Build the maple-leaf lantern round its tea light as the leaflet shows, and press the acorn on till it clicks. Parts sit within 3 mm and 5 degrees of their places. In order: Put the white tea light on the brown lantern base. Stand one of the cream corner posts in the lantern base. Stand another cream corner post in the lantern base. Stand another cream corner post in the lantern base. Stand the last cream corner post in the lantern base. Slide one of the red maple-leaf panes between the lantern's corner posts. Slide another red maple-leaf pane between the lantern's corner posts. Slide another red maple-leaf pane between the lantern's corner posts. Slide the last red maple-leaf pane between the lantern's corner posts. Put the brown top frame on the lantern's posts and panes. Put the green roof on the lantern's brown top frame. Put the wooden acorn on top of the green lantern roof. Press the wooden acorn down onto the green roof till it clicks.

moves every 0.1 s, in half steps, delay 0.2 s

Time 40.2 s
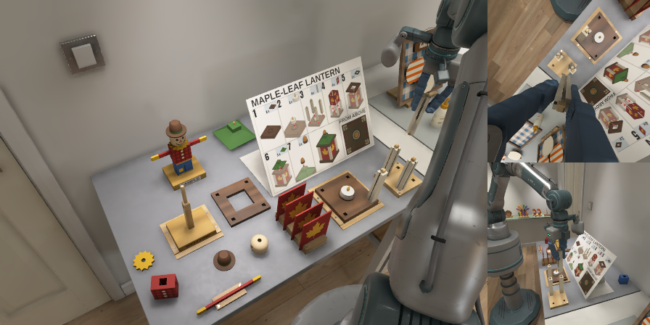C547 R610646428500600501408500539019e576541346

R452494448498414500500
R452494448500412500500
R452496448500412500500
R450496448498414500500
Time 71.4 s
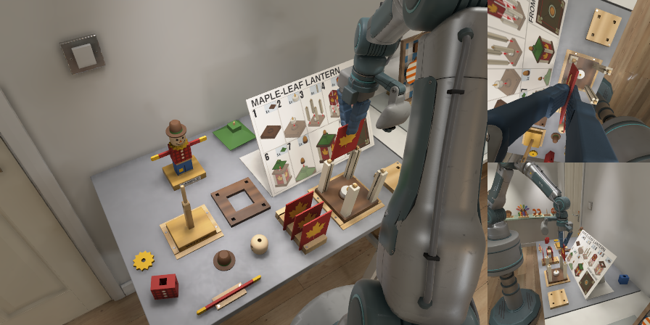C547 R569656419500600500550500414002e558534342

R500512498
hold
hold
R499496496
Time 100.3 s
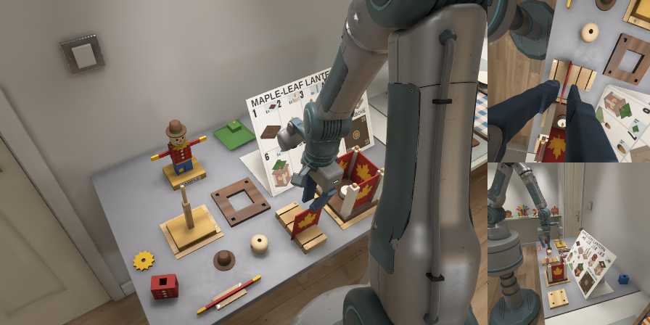C547 R540677379500600500450500586017e544528334

R500544498
R501540494
R503534493
R501522494
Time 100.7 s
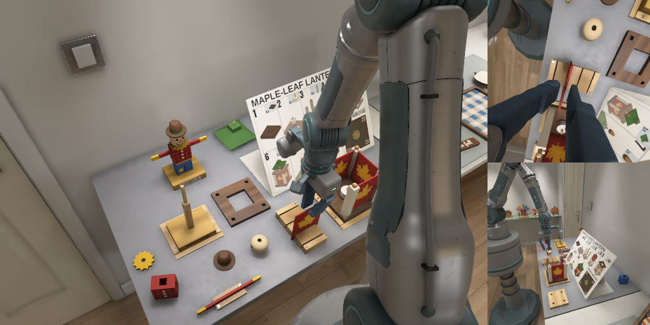C547 R540684379500600500450500586017e544532340

R501514496
hold
hold
R499498496
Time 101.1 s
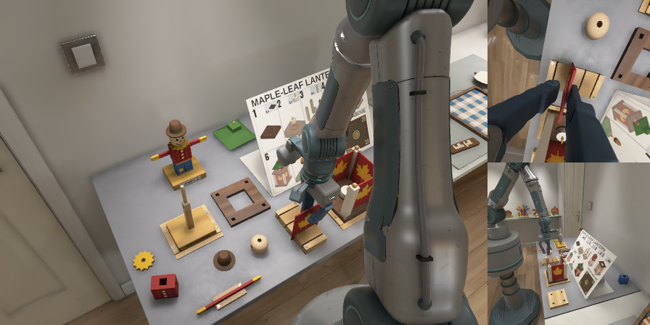C547 R541690378500600500450500586017e544536345

hold
R500498498500500500483
hold
hold
hold
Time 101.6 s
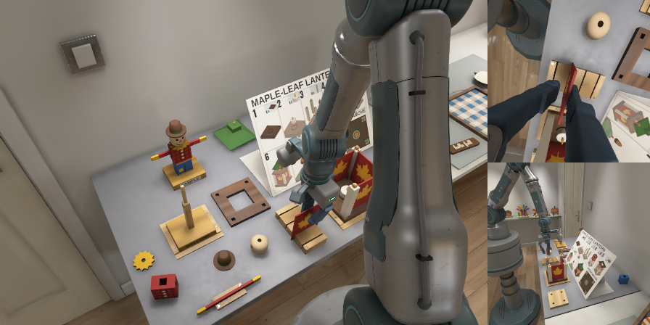C547 R541690378500600500450500587017e544536345

hold
hold
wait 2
R499478496
R500456498500498502500
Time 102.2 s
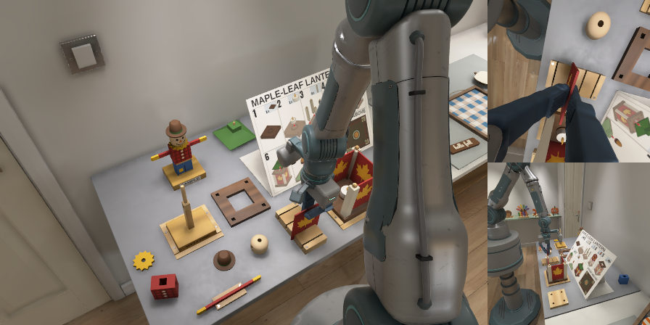C547 R541690378500600500450500586002e543536345

R505424503500488502500
R514404512500474500500
R527394526500450498500
R535398538500428498500
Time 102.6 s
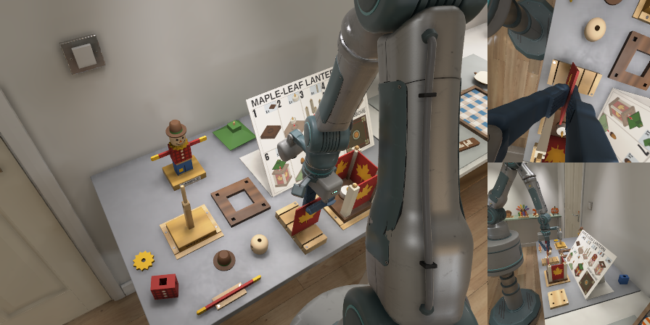C547 R542680379499600500445499583002e546528334

R541400545500418498500
R543404545500416498500
R542416543500416500500
R540436543500416500500
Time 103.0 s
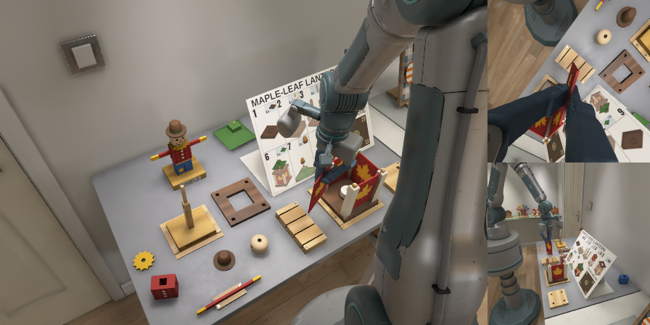C547 R548661386500600500415500553002e549523325

R541460545500416498500
R541482545500416498500
R538496540500424498500
R530506531500438498500
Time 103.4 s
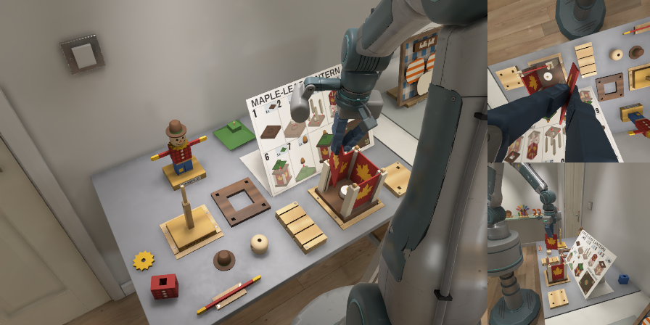C547 R556648396499600500400499495002e552522322

R520514519502460498500
R510520508502478500500
R502514502
hold
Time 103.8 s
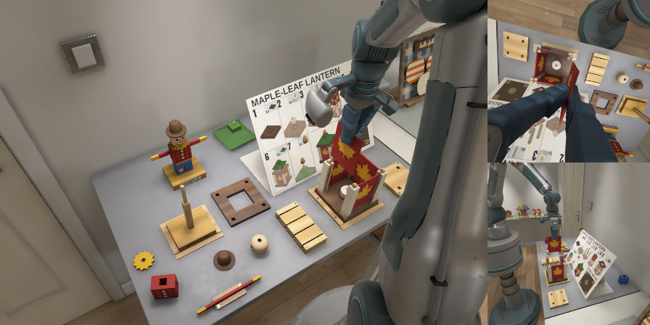C547 R563650403500600500413500451002e555525329

R499498496
hold
hold
hold
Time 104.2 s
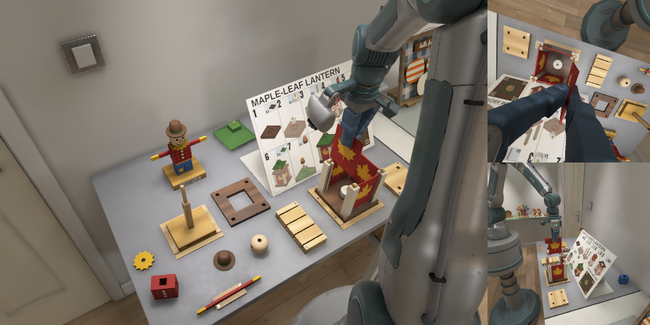C547 R563651403500600500414500449002e555526330

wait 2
R504504489
R507512484502498502500
R506518487
R503516493500500502500
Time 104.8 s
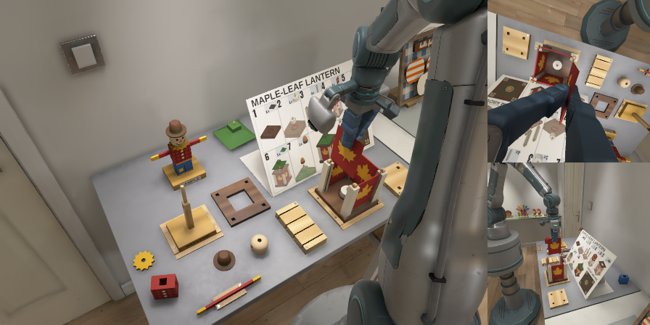C547 R564653402499600501414500449002e555526330

R500510498
R500502498
hold
hold
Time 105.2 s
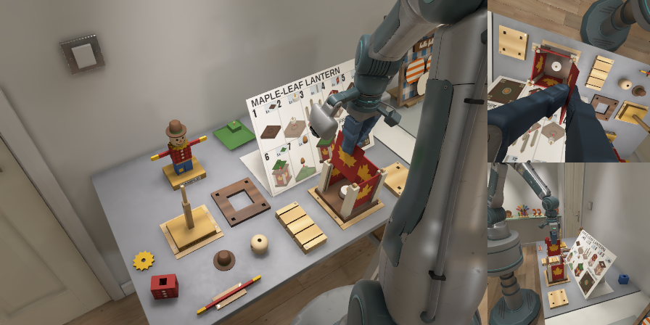C547 R564656402498600501414499449002e556526331

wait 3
R499500496
R501504496
R501510496
R499512496
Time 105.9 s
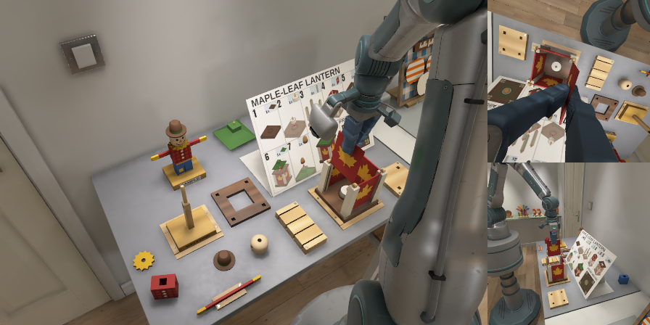C547 R564656402498600501414499449002e556526331

R499508496
R500502498
hold
hold
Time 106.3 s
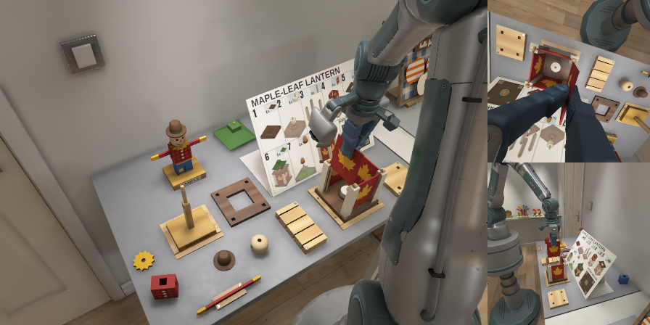C547 R564658401498600501414499449002e556527332

R500510498
R500526498
R500542498
R498552498
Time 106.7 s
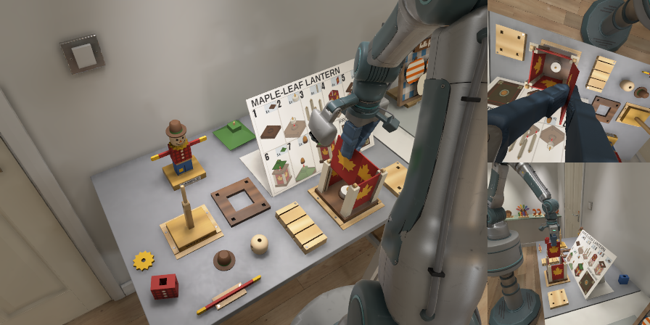C547 R564661401498600500414499449002e556528334

R498558498
R499562496
R499560496
R500554498
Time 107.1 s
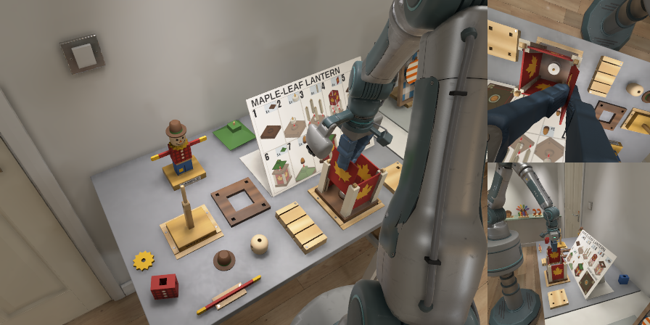C547 R564672402498600500414499449002e557532340

R500544498
R500536498
R499526496
R500516498
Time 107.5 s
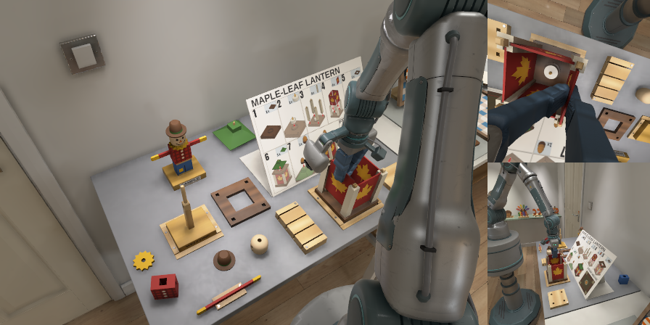C547 R564683402498600500414499449002e558538348

R500508498
R500504498
hold
hold
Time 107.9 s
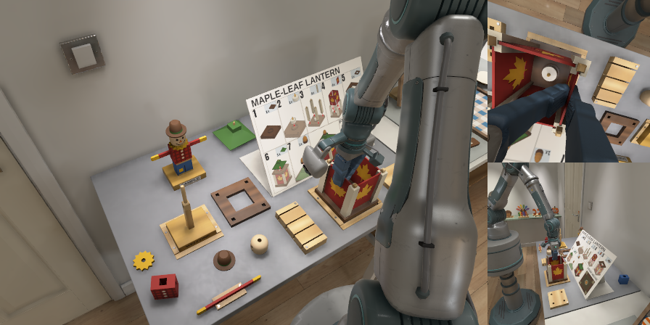C547 R564686402499600500414499449002e558541351

R500500498502500500510
R500500498502500500508
hold
hold
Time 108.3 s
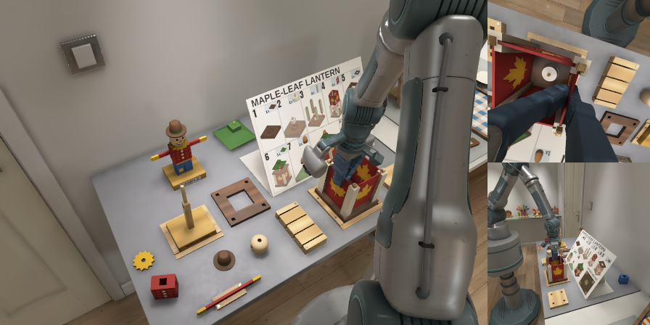C547 R564687402499600500414499449008e558541351

hold
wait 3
R499494496
R497488494
R497472494
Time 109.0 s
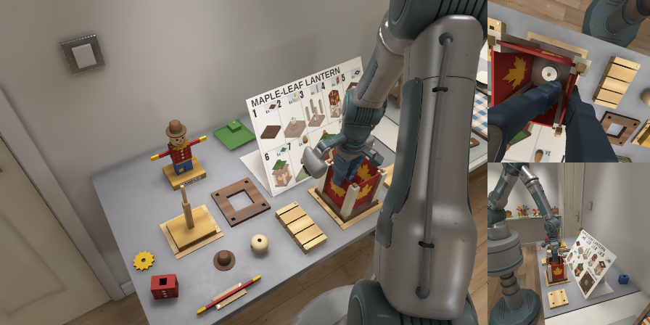C547 R564687402499600501414499449014e558541351

R497454496
R500432498
R497420496500498500531
R484434493500488500500
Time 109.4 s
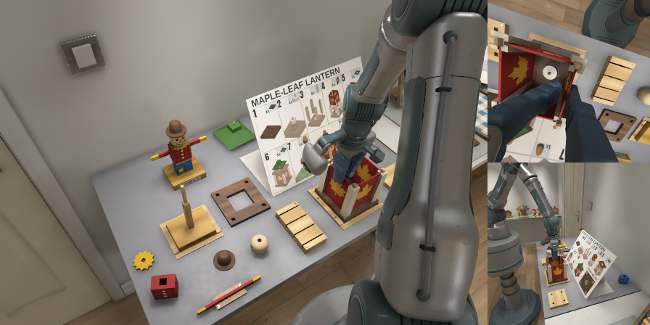C547 R564682401499600501414500449014e558538347

R464460490498472498500
R430486486498448498500
R403500481500428498500
R388514476502416500500
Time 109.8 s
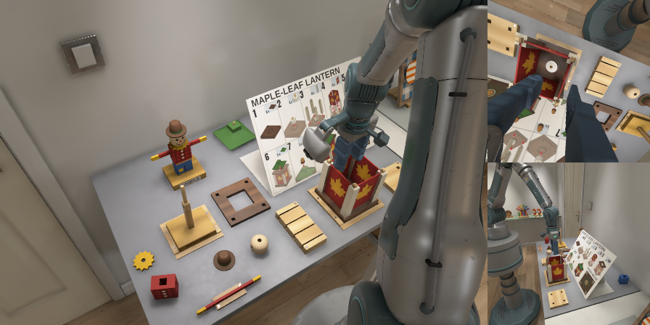C547 R559669400499600500422500438045e553531339

R386528474500414500500
R388554476500416500500
R392572477500418500500
R396582478500420500500
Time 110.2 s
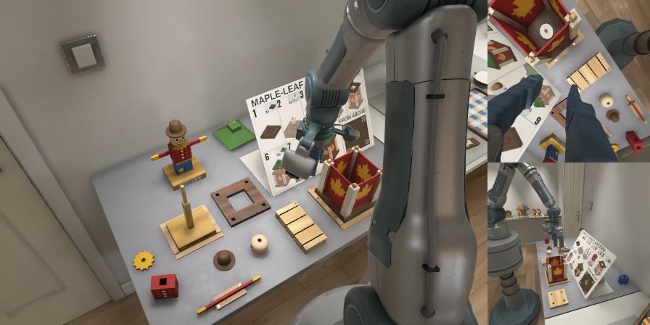C547 R539672397500600501462500407045e544531339

R400582477500424500500
R411572482500434502500
R428558485500446502500
R449540489500462502500
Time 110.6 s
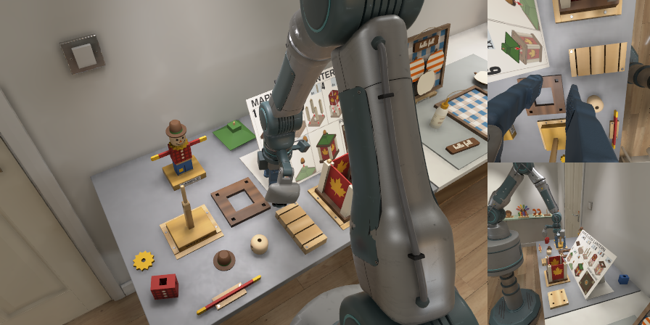C547 R515690392501600500525500403045e527543349

R468526492500476502500
R485510495500488502500
R495502497
R500498498
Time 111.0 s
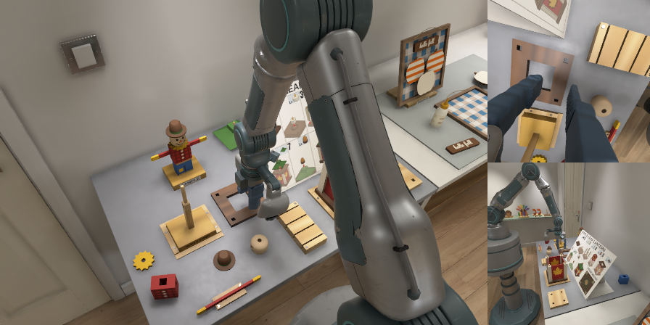C547 R506698390500600500548500413045e521547352

hold
hold
hold
hold
hold
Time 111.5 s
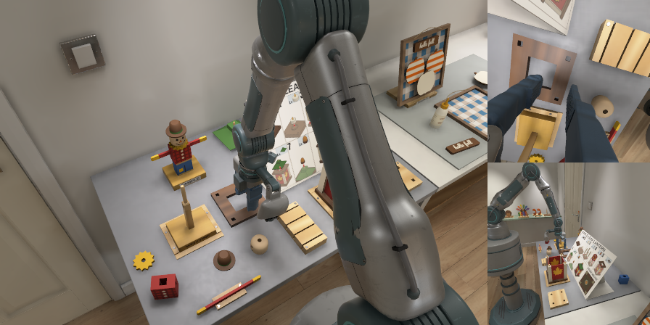C547 R505698390500600500549500413045e521547352

R502510498
R502524498
R501532496
R501532496
R501536496
R502540498
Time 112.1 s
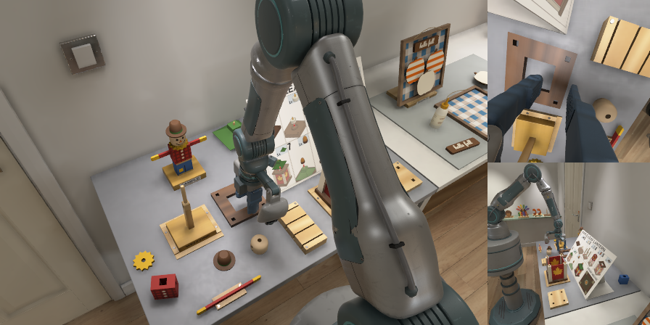C547 R506703390500600500549500413045e520550354

R500536500500502500500
R498524502
R498512502
R498506500
